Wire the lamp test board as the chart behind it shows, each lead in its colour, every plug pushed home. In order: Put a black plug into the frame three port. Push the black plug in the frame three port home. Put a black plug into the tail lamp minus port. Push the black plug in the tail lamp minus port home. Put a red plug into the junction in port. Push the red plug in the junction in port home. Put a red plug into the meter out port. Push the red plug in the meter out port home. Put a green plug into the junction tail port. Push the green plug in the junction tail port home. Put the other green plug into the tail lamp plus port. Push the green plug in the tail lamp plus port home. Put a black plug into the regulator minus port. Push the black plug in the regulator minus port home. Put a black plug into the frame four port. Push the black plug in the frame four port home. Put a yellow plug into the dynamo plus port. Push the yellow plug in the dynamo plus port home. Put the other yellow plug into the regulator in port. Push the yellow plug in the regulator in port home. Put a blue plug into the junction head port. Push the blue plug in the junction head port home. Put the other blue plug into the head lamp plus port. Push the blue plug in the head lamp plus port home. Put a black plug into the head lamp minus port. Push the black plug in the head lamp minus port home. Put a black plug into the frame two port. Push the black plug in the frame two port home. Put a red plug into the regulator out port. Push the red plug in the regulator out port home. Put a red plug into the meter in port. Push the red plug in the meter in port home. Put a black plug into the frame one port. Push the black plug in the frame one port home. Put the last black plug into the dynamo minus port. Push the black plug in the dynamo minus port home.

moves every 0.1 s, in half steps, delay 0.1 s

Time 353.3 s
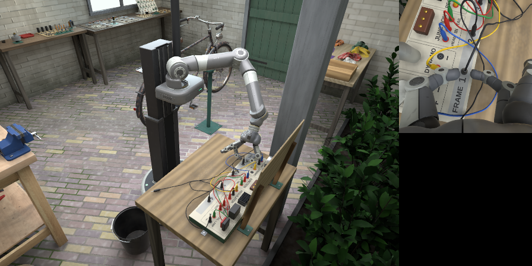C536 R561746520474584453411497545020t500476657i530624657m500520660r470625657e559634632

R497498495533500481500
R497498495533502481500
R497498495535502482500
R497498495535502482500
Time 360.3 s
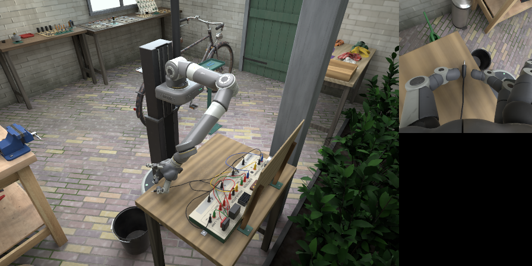C536 R445751475444582492466486593021t500477658i530625657m500521660r470625657e534647552

R499518502
R499536504
R499540502
R501534503
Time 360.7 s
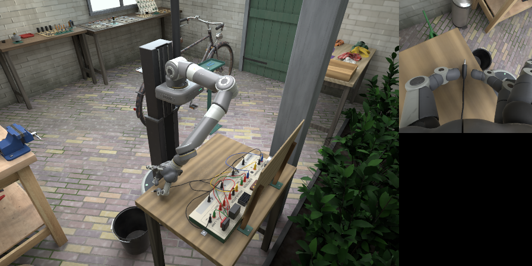C536 R445757475444582492466486593021t500476658i530625657m500521660r470625657e533651551

R499518502
R500504500
R500504500500500500500t500500501
Rt500504501m500495500
hold
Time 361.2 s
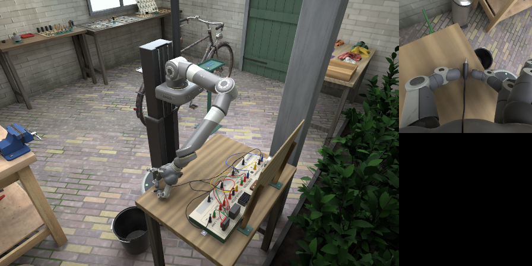C536 R445759475444582491466486593021t500477657i530625657m500521660r470625657e533652551

Rt500504501m500495500
Rt500503501m500495500
Rt500503501m500495500
R499502502m500495500
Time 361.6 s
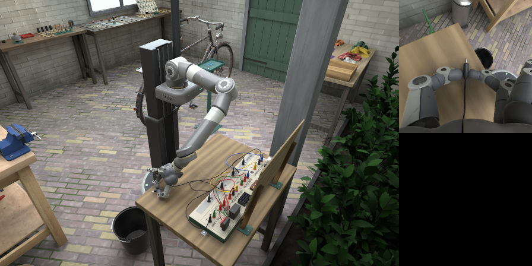C536 R445759475444582491466486593010t500482657i530625657m500515660r470625657e533652551

Rt500503500m500494499
Rt500501500m500499499
Rt500502499i500498501m500495497r500498502
Ri500496503r500495504
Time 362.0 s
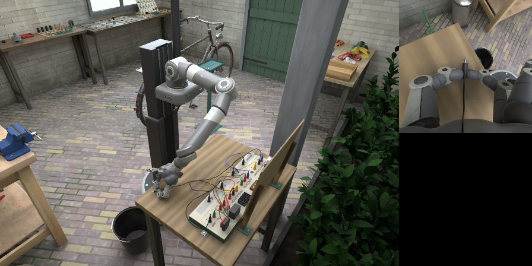C536 R445759475444582491466486593006t500483658i530625657m500512661r470625657e533652551

R499500502t500502499i500496504m500494498
R501490503i500494505r500496504
R504480499i500494505r500494504
R514470496t500504498i500494505m500494497r500493506
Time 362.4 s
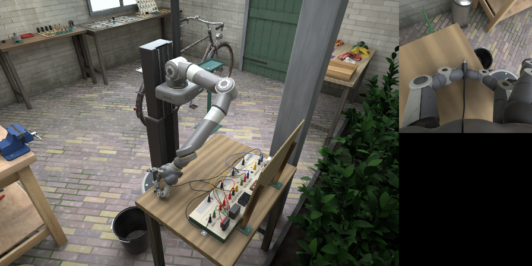C536 R445758475444582492466486593005t500483658i530619662m500511660r470620661e534651551

R525464495t500505498i500492506m500493496r500492506
R532462493i500492506r500492505
R530466493i500492505r500493504
R518478495t500505497i500493504r500492505
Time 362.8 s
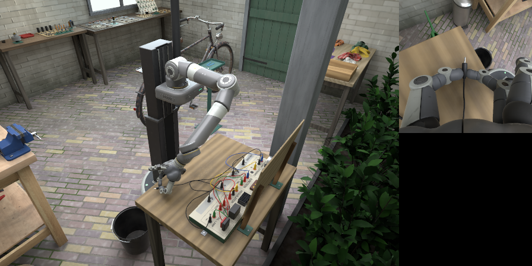C536 R451750474444582491465486593004t500483658i530611668m500511660r470610668e537647555

R507492498i500494504r500492505
R503498499i500493504r500492505
hold
Ri500497502r500496502
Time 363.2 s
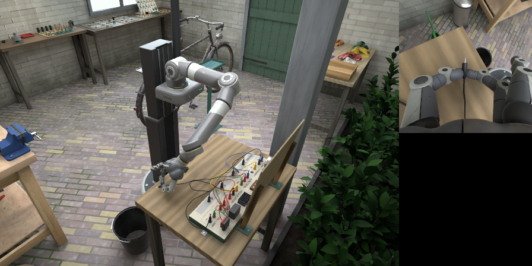C536 R453748473444582492466486593004t500483658i530603673m500511660r470601674e537647555

Ri500497501
R502494501
R510466503503502490500i500499500r500498501
R523436505508502482500i500497501r500498501
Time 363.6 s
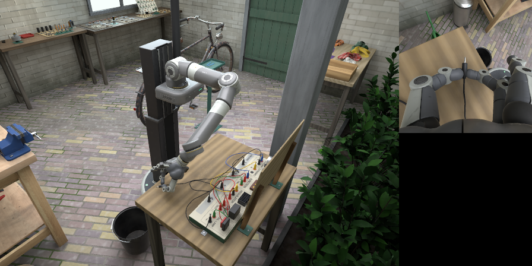C536 R454745474446584493466486593004t500483658i530598675m500511660r470598675e536643555

R542416512512502470500t500506497i500496501m500492496
R566412517516502463500t500507496m500490495
R591434523517502461500m500489494r500499500
R609466527519502462500t500508495m500487493
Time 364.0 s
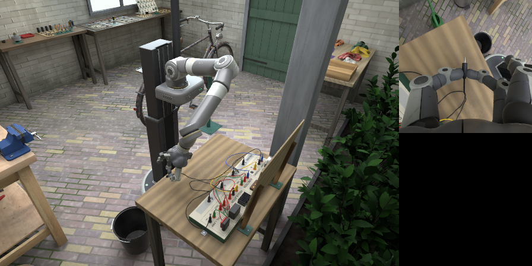C536 R468728477468595502463486592004t500483658i530594676m500511661r470596676e530620556

R617486527518502464500t500509495m500486492r500499500
R619492528516502463500t500510494m500484491r500499500
R620494531517504461500
R620494531517502461500
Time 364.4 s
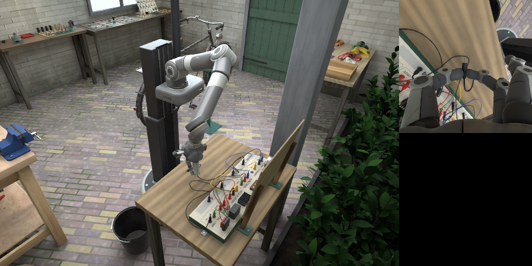C536 R495726484495599514461485591004t500483658i530594676m500511661r470595676e526610557

R621496529517502461500
R621498529517502461500
R621496529516502463500
R621496529516502463500
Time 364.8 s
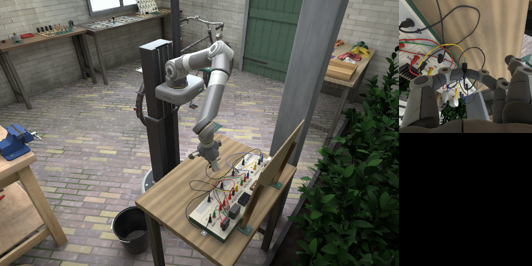C536 R522725491521594525458486589004t500483658i530594676m500511661r470595676e522607556

R620498531517502461500
R620498531517502461500
R621498529517502461500
R621500529517502461500
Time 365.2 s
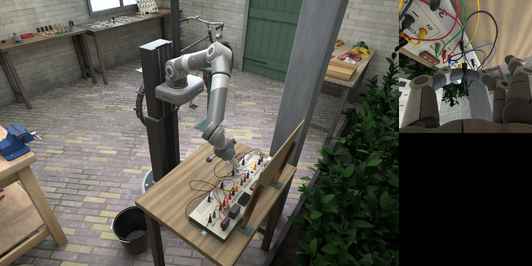C536 R549724498546581536455487588004t500483658i530594676m500511661r470595676e521610553

R613512528517504461500
R599526526516504463500
R570546518511502474500
R539562509505502485500
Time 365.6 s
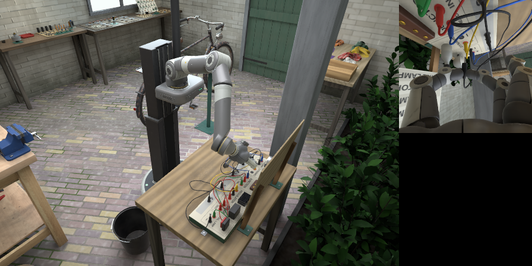C536 R568727503563565542453488588004t500483658i530594676m500511661r470595676e520616549

R517568506503502490500
R504562501502502494500
R500540500
R500518500t500509495i500500501m500485491r500499500
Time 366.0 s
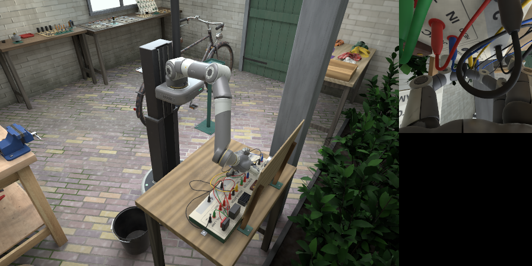C536 R572741503567560543453489588004t500483658i530594676m500511661r470595676e520630543

Rt500507496i500499501m500490494r500499501
Rt500506497m500491495
Ri500499500
hold
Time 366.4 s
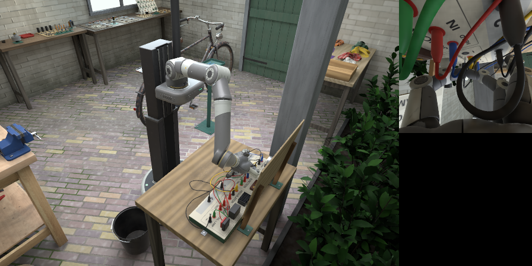C536 R572742503567560543453489588004t500483659i530594677m500511661r470594677e520630543

R499502502501500498500
R498506499502500494500
R497508497505502491500
R497506497
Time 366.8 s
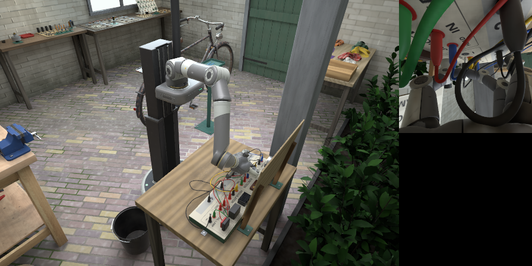C536 R572743503569558544453489588004t500483659i530594676m500511661r470594677e519631542

R497504501501500496500
hold
hold
hold
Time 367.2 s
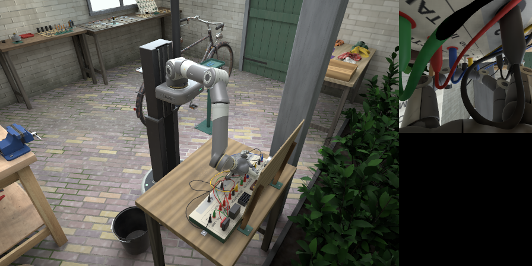C536 R572743503570556544453490588004t500483659i530594676m500511661r470594677e518633541

R499498502502500501500
hold
R497502501
R499508502
